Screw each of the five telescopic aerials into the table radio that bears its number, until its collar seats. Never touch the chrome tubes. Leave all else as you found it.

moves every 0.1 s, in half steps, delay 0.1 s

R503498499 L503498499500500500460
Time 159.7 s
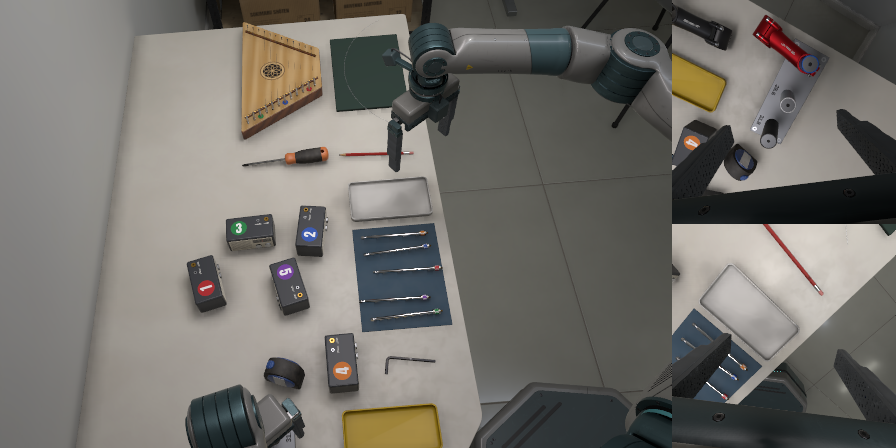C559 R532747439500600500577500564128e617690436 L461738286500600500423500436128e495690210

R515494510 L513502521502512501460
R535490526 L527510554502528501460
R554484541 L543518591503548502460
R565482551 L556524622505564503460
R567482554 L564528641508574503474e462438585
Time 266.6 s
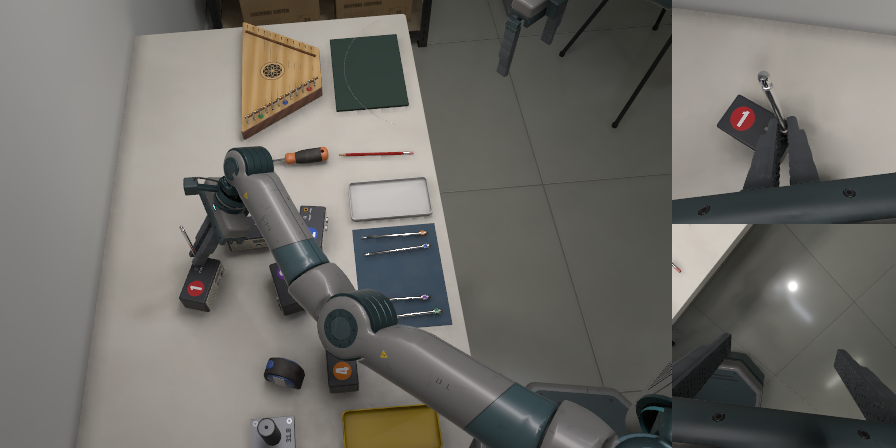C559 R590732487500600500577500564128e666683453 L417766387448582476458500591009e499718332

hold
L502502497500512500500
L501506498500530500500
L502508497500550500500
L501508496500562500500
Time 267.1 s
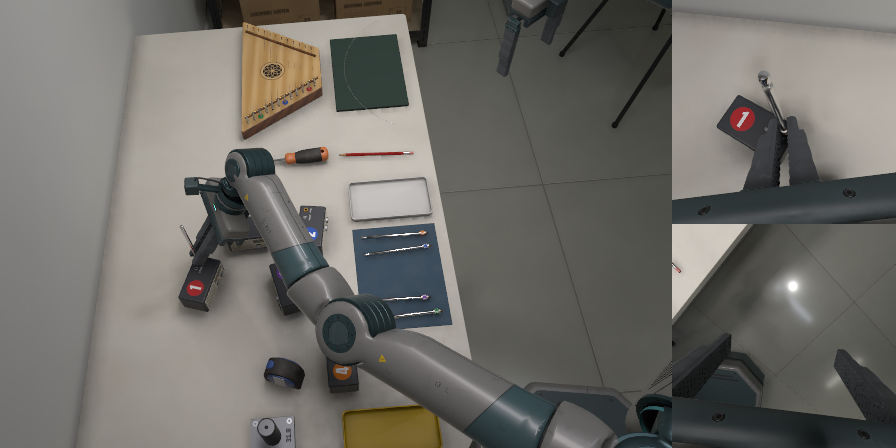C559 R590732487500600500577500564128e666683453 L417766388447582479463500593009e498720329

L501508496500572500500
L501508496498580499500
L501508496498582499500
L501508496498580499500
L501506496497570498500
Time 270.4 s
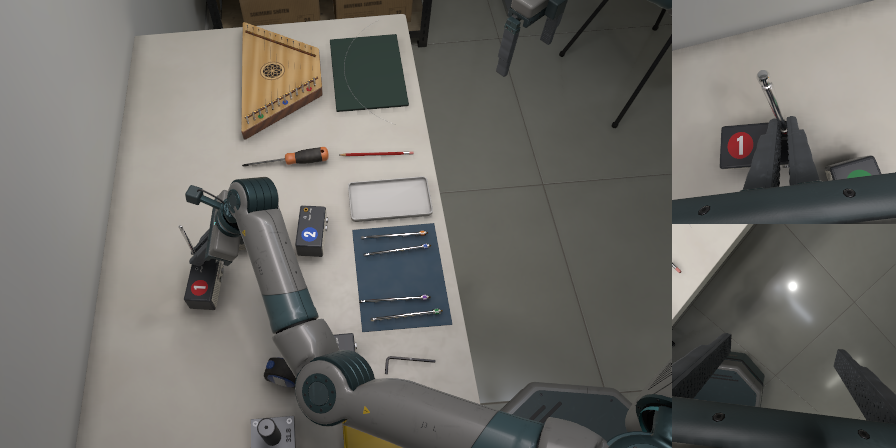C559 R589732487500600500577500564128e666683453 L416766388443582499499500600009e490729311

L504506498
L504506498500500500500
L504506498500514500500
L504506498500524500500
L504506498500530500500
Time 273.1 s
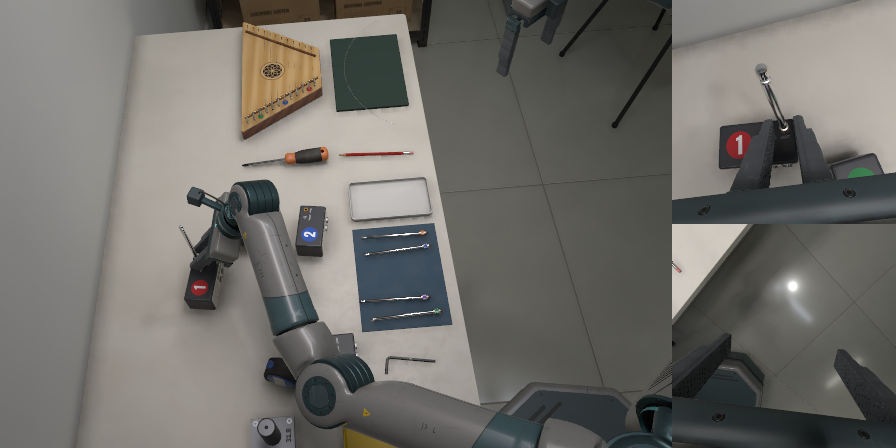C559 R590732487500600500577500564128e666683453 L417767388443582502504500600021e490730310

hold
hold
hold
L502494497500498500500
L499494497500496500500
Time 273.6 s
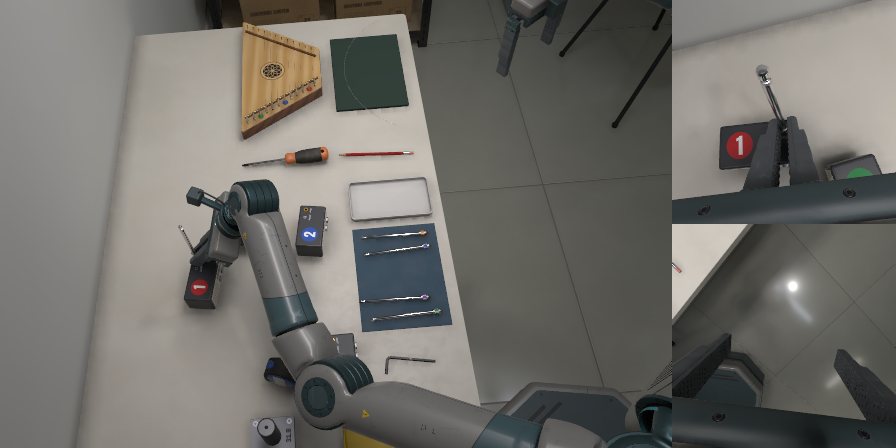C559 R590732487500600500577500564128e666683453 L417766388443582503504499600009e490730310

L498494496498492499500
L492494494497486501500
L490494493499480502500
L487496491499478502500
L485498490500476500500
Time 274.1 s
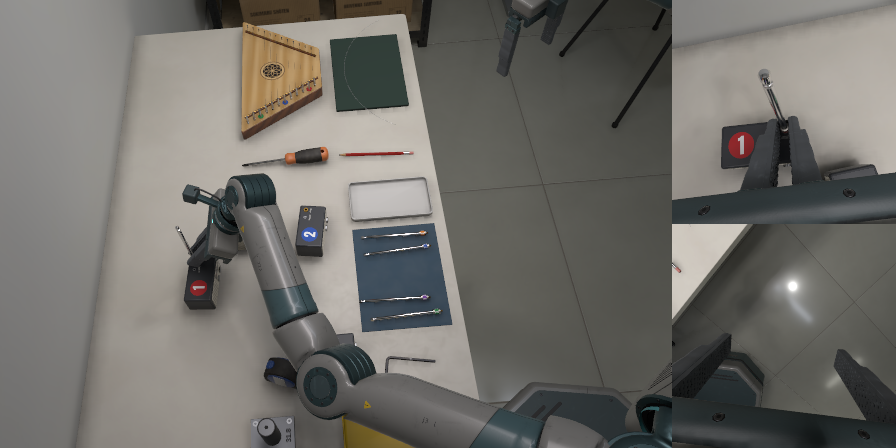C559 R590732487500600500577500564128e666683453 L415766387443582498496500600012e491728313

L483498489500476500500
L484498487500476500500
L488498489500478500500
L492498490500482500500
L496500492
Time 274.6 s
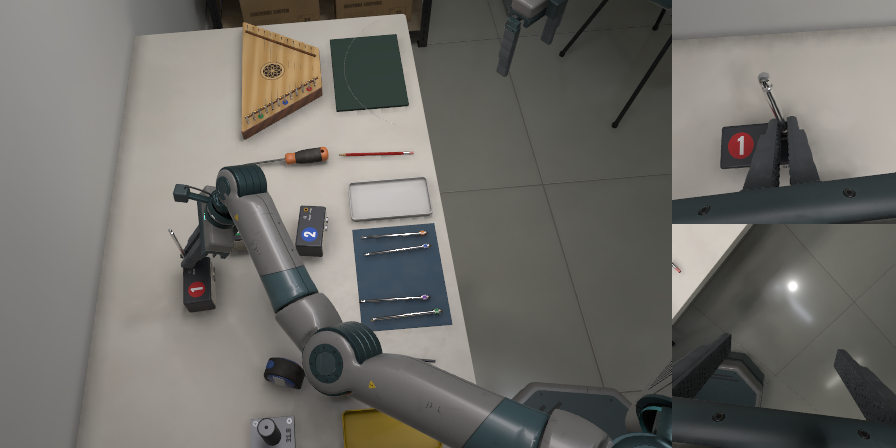C559 R590732487500600500577500564128e666683453 L412766386444582488480500598010e493723321

hold
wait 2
L502506497
L502508497500502500500
L501510498500522500500
L501510498500544500500
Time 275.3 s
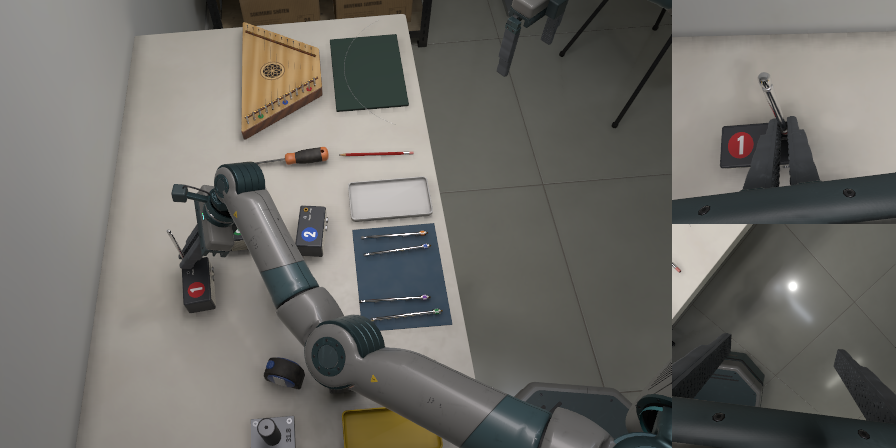C559 R590732487500600500577500564128e666683453 L411766386444582486476500597010e494722323

L501510498500562500500
L501510498500572500500
R499498497 L501508498498574499500
L503508499498574499500
L503508499498574499500
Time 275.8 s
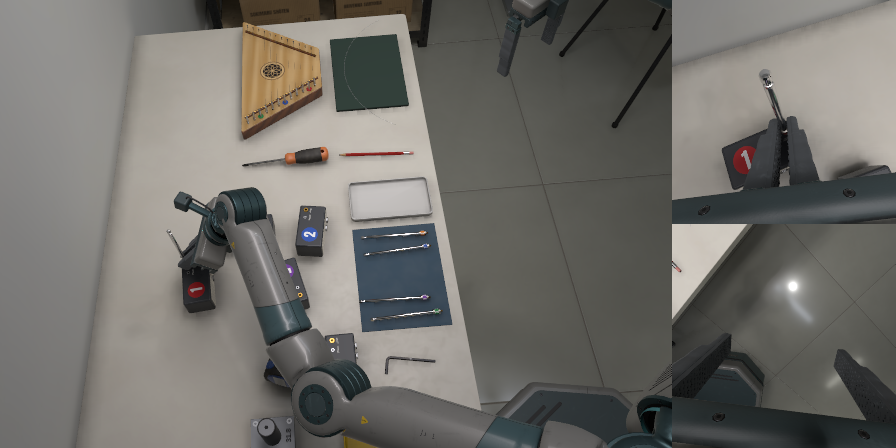C559 R590732486500600500577500564128e666683453 L411766386443581512521500598009e487730302

L503508499498572499500
L503508499498554499500
hold
hold
hold
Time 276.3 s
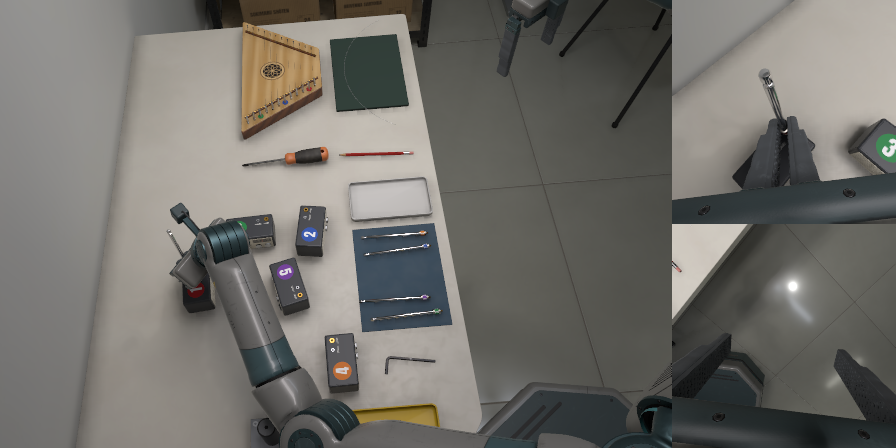C559 R590732486500600500577500564128e666683453 L411766386452581532555500583010e484730292

hold
R501498498
L503504499
L503500499498502499500
L503498499498508499500
L503496499498518499500
L503496499500524500500
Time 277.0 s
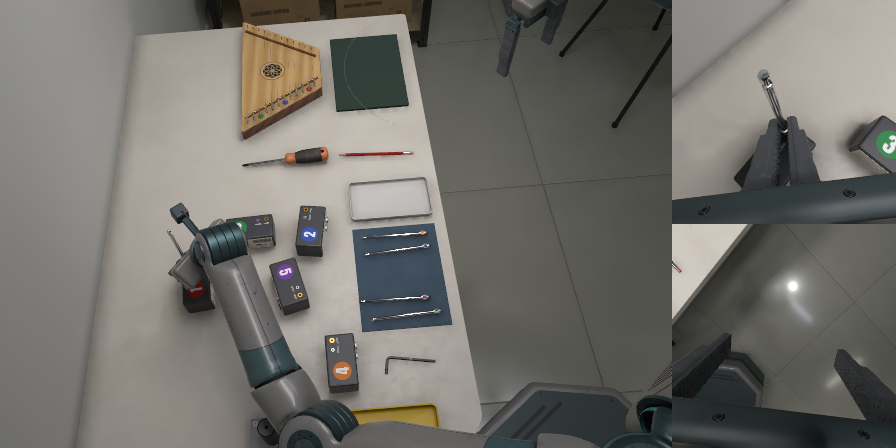C559 R590732487500600500577500564128e666683453 L411766386452582532556500583010e484730292

L503496499500528500500
L503498499500524500500
R501498498 L503500499
hold
hold
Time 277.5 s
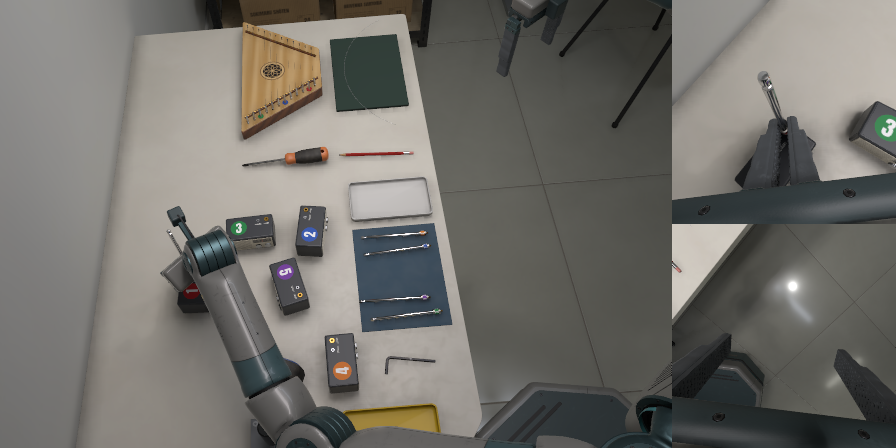C559 R590732486500600500577500564128e666683453 L411766386459582539569500572010e483729289

hold
L503500499500500500514
hold
hold
hold
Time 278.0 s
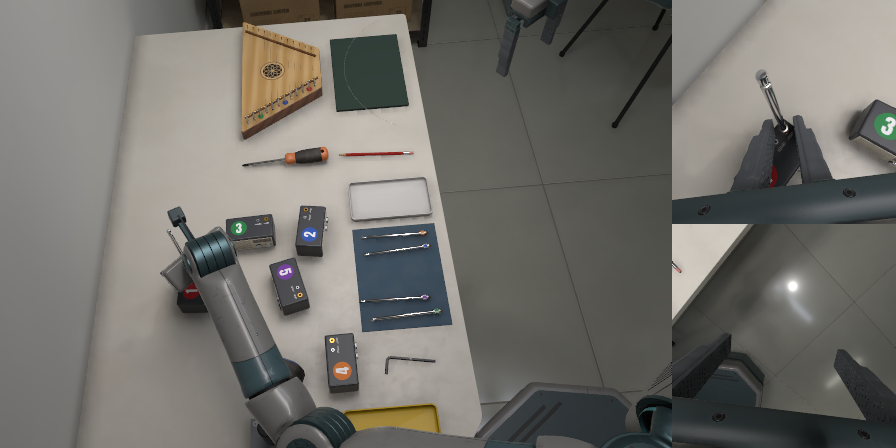C559 R589732487500600500577500564128e666683453 L412766387459582539569500572024e483730289

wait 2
L527478474
L555460450e494510443
L592444431498494496500
L623442428496488492500
L646452439490478486500
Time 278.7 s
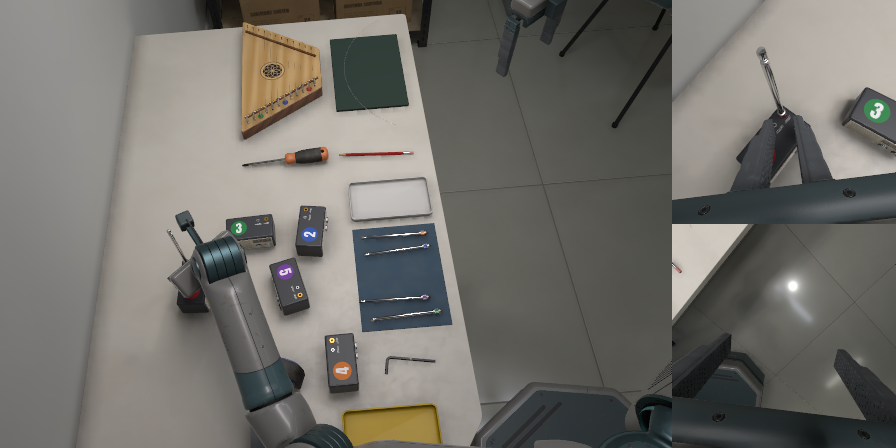C559 R589732486500600500577500564128e666683453 L421761379459582539568500573024e482731278

L664468453485470483500
L672480466483464479500
L676486473482462476500e501492546
L677486476484460473500e492462545
L677486476486458474500e485438540
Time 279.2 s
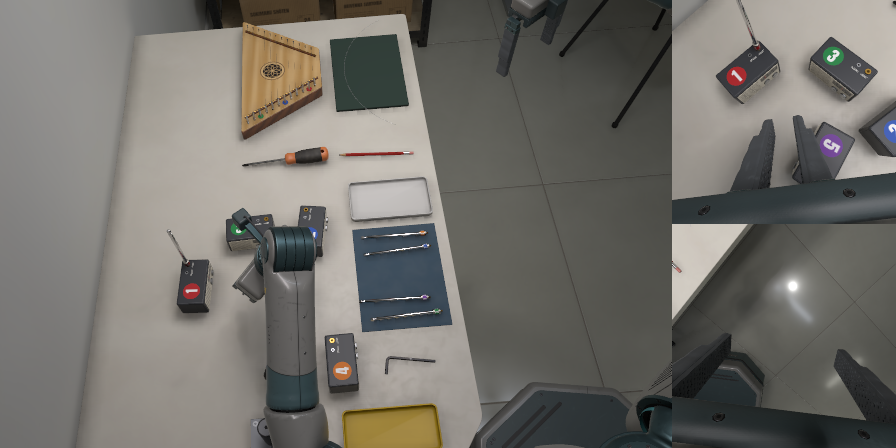C559 R589732487500600500577500564128e665683453 L454755371463590523551499586024e482730280

L678488475487458472500e483424539
L678490475488458471500e483412539
L676490473489458469500e486410539
L676490473489458469500e489406541
L678488475492458468500e494404542
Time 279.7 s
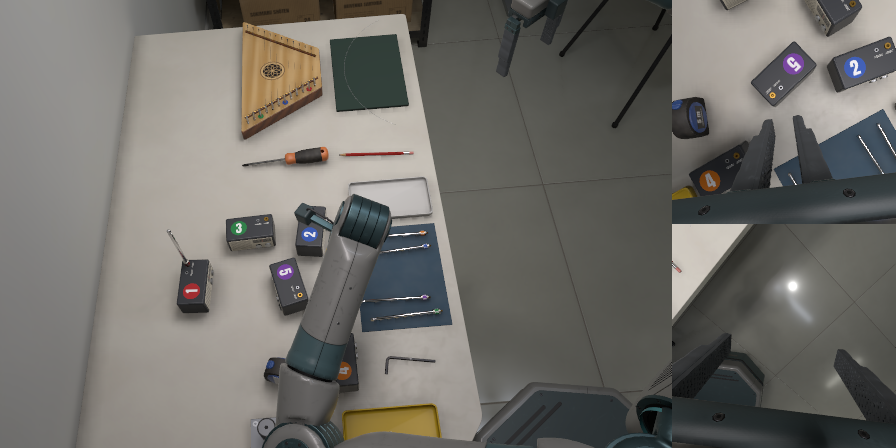C559 R589732487500600500577500564128e665683453 L489753367476597507523499597024e479713287

L678492475495458468500e498402539
L675506475496460463500e501418532
L667528477497462457500e503466521
L638560481499470451500e501522496
L605590486501480448500e500574471
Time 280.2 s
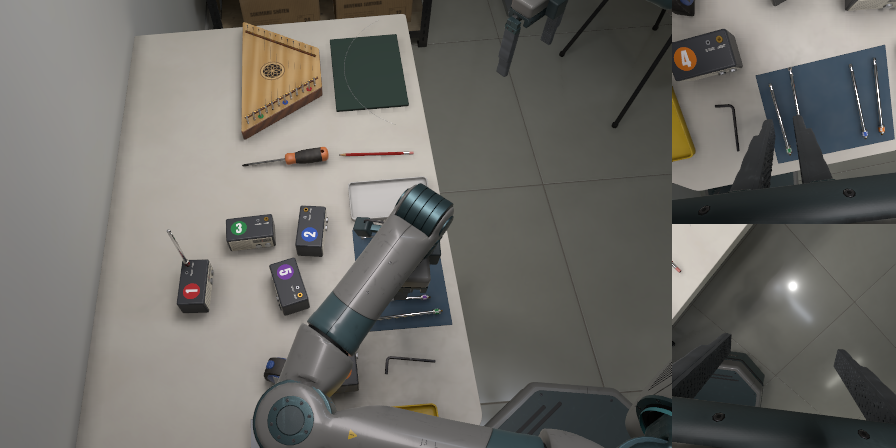C559 R590732487500600500577500564128e665683453 L521754363495600501498499600024e479700292

L570602492503488452500e503602456
L543596497504494457500
L524566499504498472500
L510536499
hold
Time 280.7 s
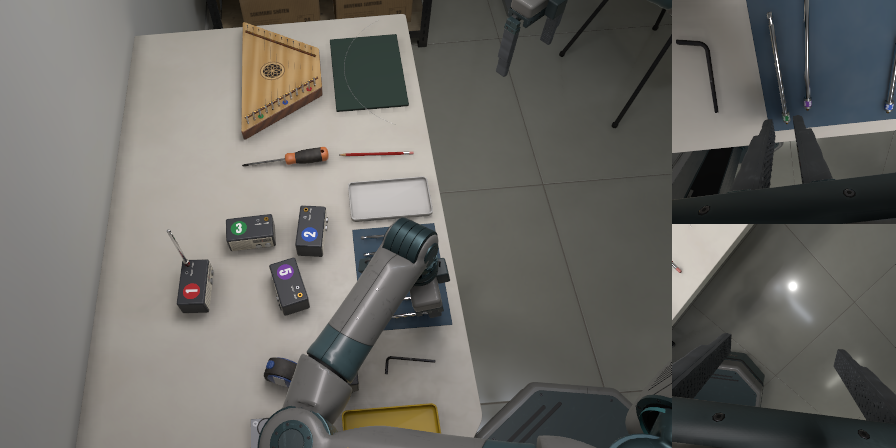C559 R589732487500600500577500564128e665683453 L535772362525597503489500599024e479715285

L503502499
hold
hold
L503510499
L504522501
L506532502
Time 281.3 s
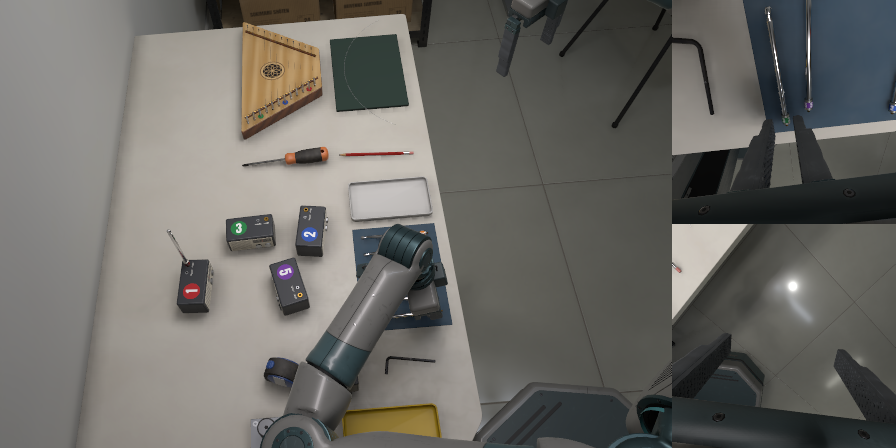C559 R590732487500600500577500564128e666683453 L536774362527596503489500599024e479717284

L508532503
L506528502
L504520501
L503512499
L503504499
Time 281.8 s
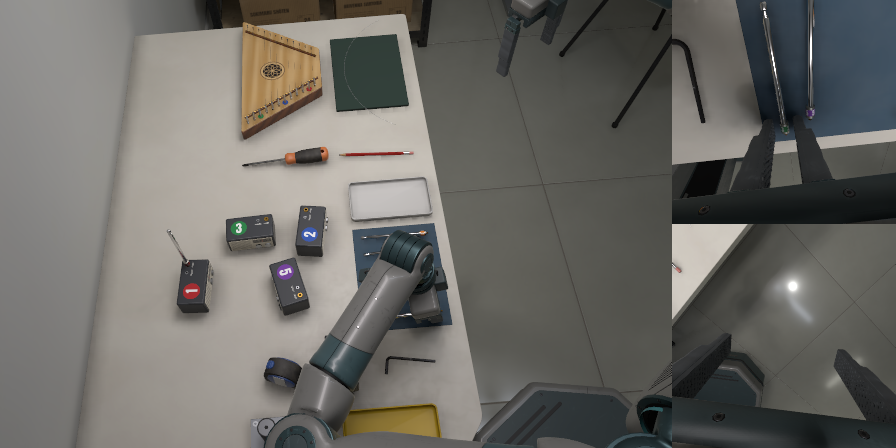C559 R589732487500600500577500564128e665683453 L537780362527596503489500599024e480720285

hold
hold
L501498498500500500476
hold
hold
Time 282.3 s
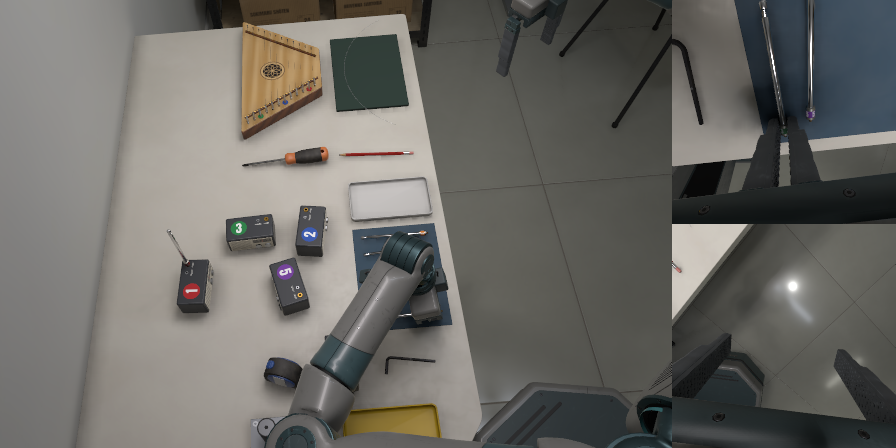C559 R589732487500600500577500564128e665683453 L537781362527596503489500599010e480721285

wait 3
L500464500499500504500
L495430504498500513500
L472400520496500531500
L447398537493498546500
L417418560492498559500
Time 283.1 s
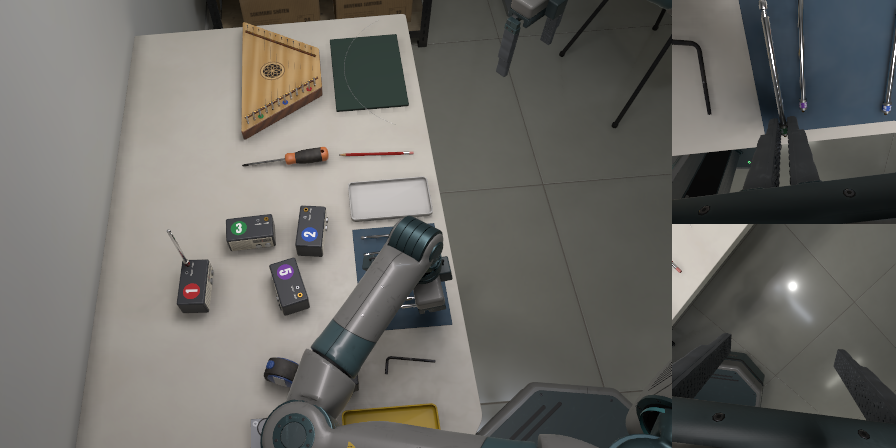C559 R589732486500600500577500564128e665683453 L535770364518598502489500599010e480715288

L395446574491496568500e524408615
Re494502498 L380468583492496574500e533388616
L372478588492496577500e543384615
L369480588491498578500e555386616
L369480588491498578500e563410614
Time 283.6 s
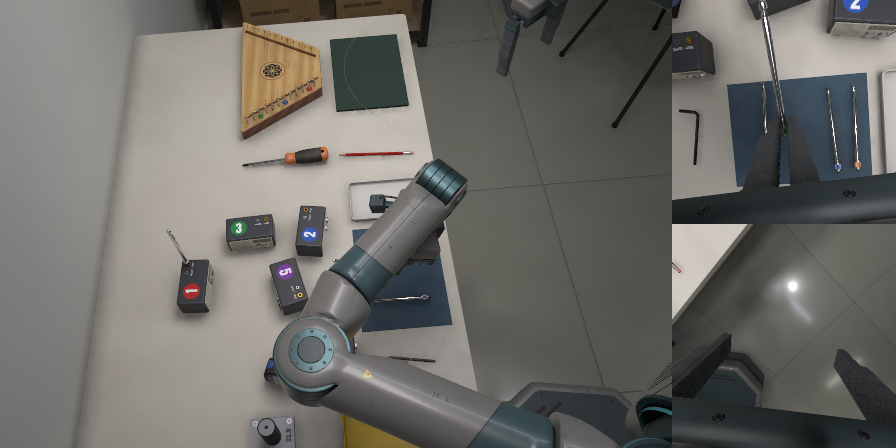C559 R589732487500600500577500564128e666683453 L513761380471596495486501599010e484695310

L369480588491498578500e574428617
L366482589491498578500e579458615
L366482589491498578500e584488616
L368484585489498577500e584518609
L373494571490500573500e577542597
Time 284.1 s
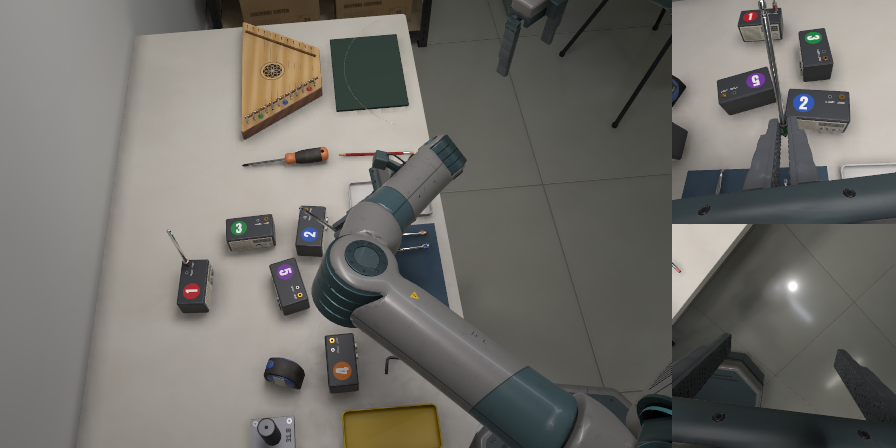C559 R590732487500600500577500564128e666683453 L486758398427567487483501599010e498681333

L381506553491500568500e559574573
L396522527492502559500
L413530507494502549500
L445526497495502533500
L472516496
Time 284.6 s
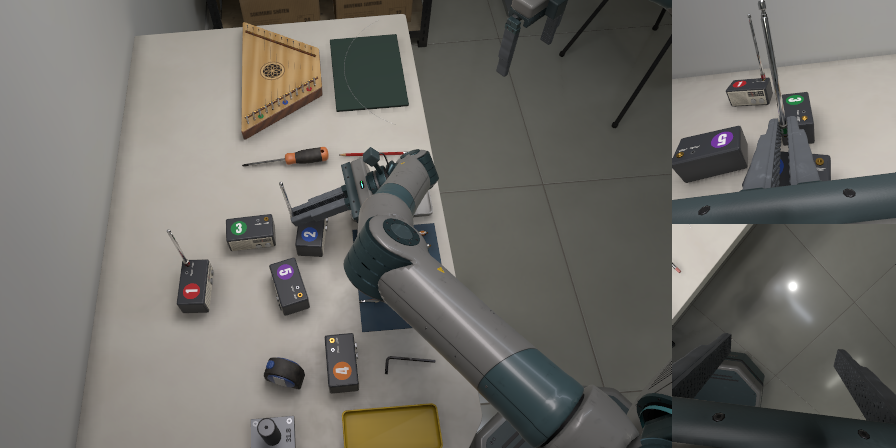C559 R590732487500600500577500564128e666683453 L463761407406529483482500598010e510695348

L491506496498502506500
hold
hold
L498500496
hold
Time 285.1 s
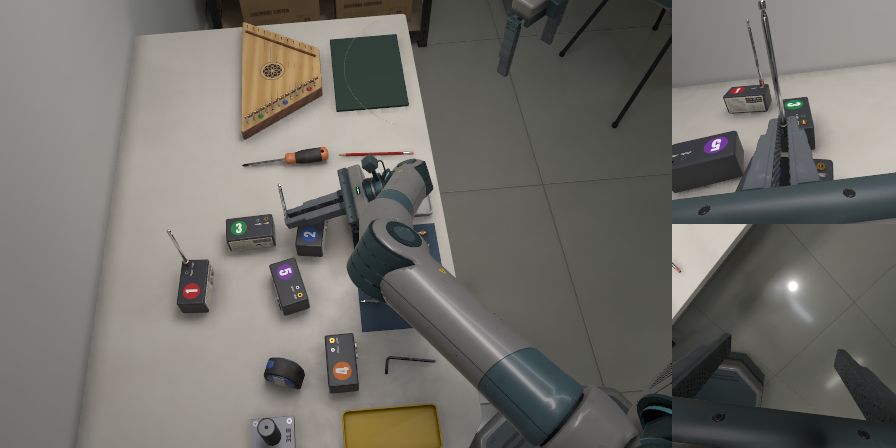C559 R590732487500600500577500564128e666683453 L462762407405526484483500599010e511697349

hold
L496500495
hold
hold
hold
hold
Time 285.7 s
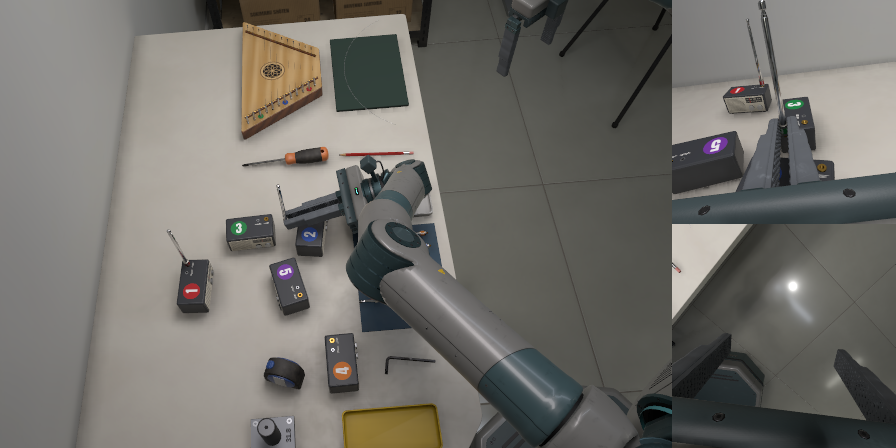C559 R590732487500600500577500564128e666683453 L462763407405526484483500599010e510697348

L484500506
L469500513
L457500522
L456500523
L459500521
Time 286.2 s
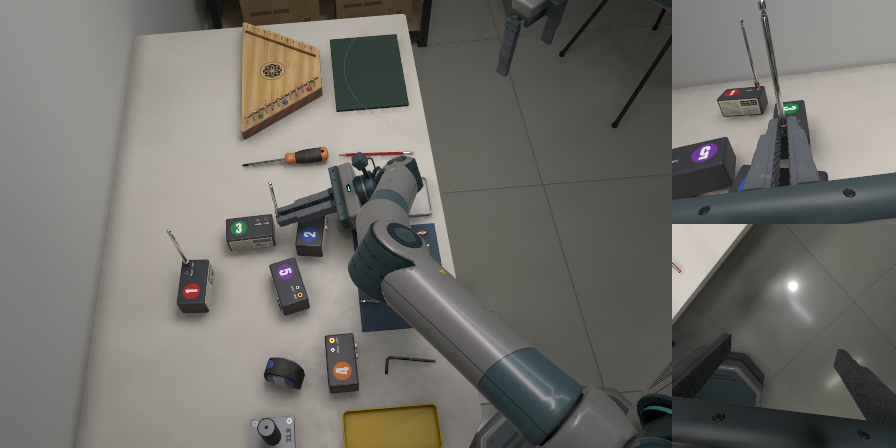C559 R590732487500600500577500564128e666683453 L456763410405526483482500598010e512699349

L468500515
L477502509
L484506502
L489508498e499526497
L493508496e498528496
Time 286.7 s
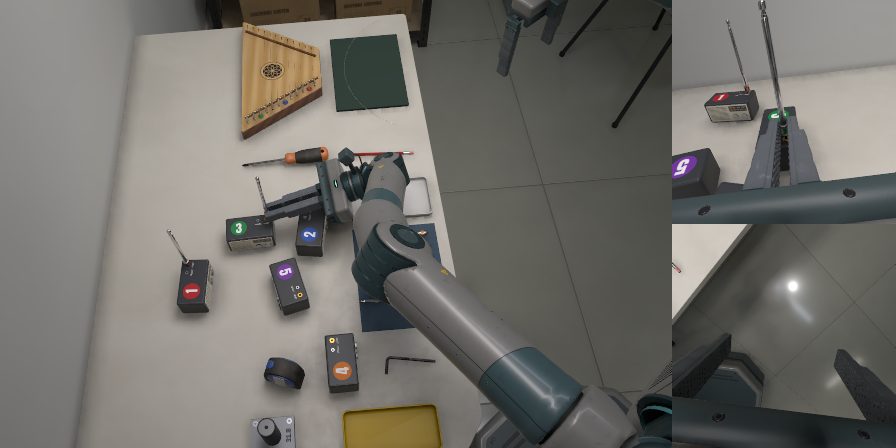C559 R590732487500600500577500564128e666683453 L451764412405526483483500599010e512702350

L493506496e499524497
L495504497e503520502
L498504496
L498504496500502500500
L498502496500514500500
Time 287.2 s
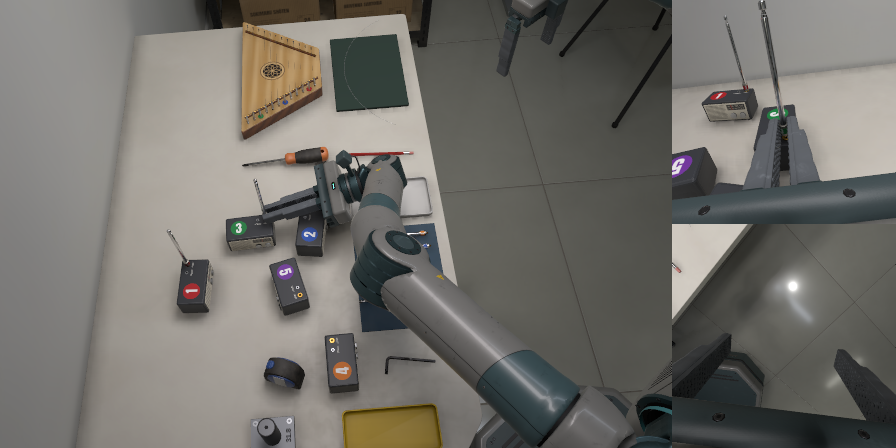C559 R590732487500600500577500564128e666683453 L450766412405526484483500599010e511704349

L498500496500528500500
L498500496500540500500e443474445
L498500496500542500500e440480436
L499498494500530500500
hold
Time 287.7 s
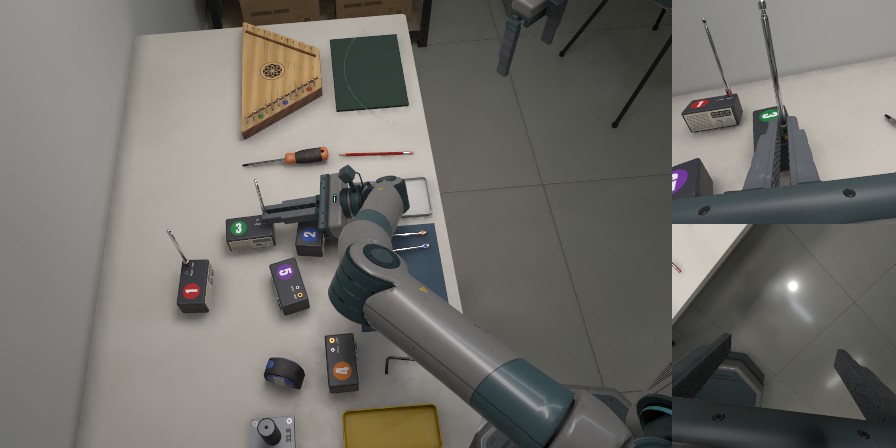C559 R590732487500600500577500564128e666683453 L450766412404525507507500600010e501699339

L499498497
R501498498
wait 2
L499496497
L499494497
L499492497
hold
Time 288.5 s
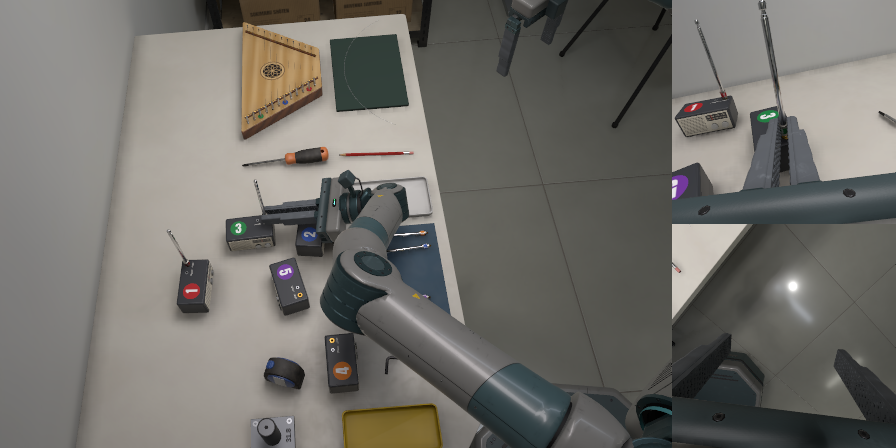C559 R590732487500600500577500564128e666683453 L450766412404526508509500600010e500699338

hold
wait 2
L501498498
L499502497
hold
L502500497499500497514
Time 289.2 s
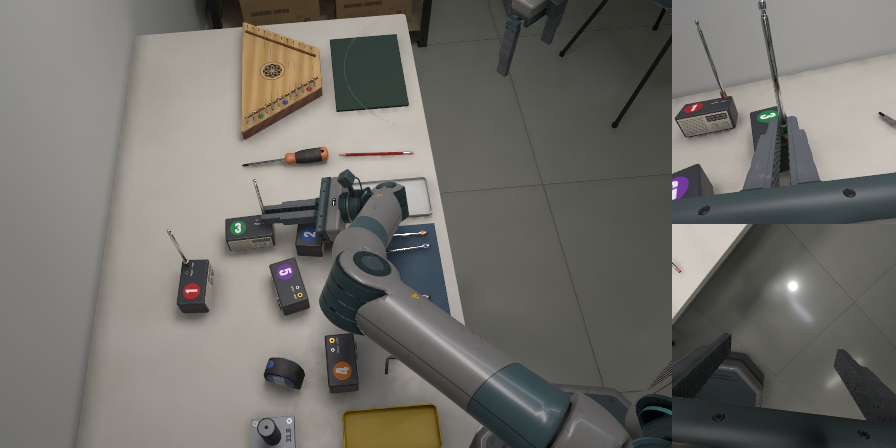C559 R590732487500600500577500564128e666683453 L450765412404526508509500600010e500699337

L503496495499500483500
L505494496499498466500
L505492496497494447500
L505494496494490436500
L507496497497486428500
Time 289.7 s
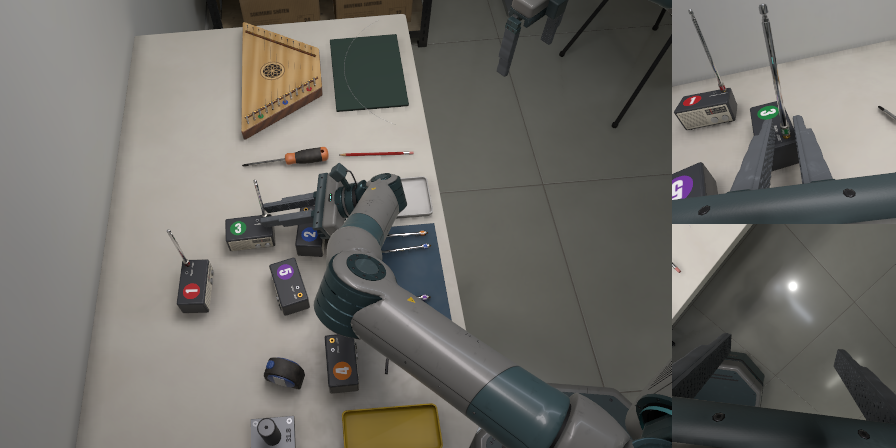C559 R590732487500600500577500564128e666683453 L450765412411544506507500600024e497693333

L508500498500480428500
L507502500504472426500
L507502500507466428500
L504502501511458433500
L506504499512454438500
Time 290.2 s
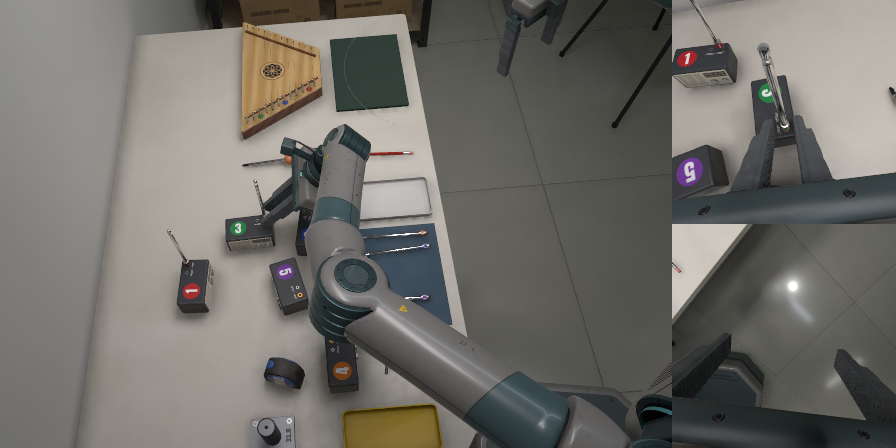C559 R590732487500600500577500564128e666683453 L451765412439579495491500600024e496692332

L507504500514450447500
L504502501516450455500
L506502499512460467500
L504500498508474481500
L503500495504488493476
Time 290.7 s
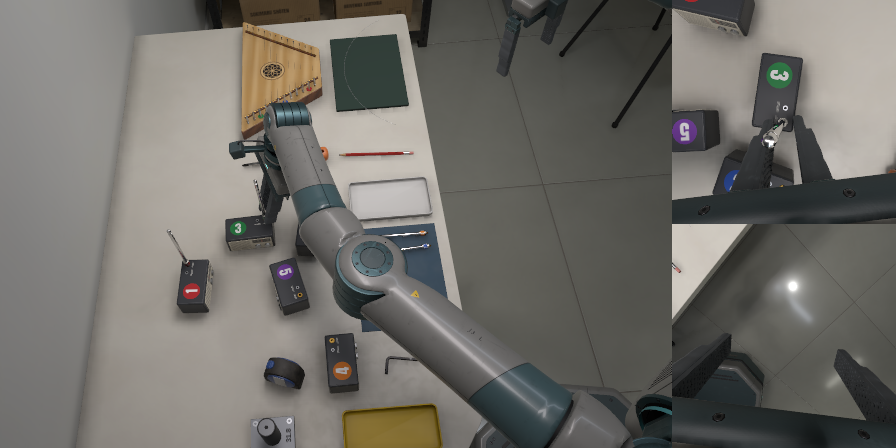C559 R590732487500600500577500564128e666683453 L452766413478597489457500590024e506696344

hold
hold
hold
L502500494500516500500
L503504492500542500500
